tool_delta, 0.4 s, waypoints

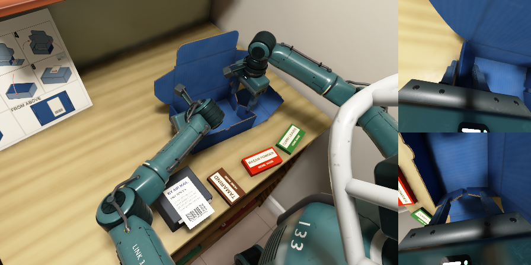R 225 678 642, -1 100 1, -56 -1 83, 70. L 34 709 559, -28 81 52, 86 -2 50, 37. Base. Camera 758, 10 80 59, 99 -13 0

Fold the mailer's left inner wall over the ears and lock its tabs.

R500499511501500500501 L493484509515502511484
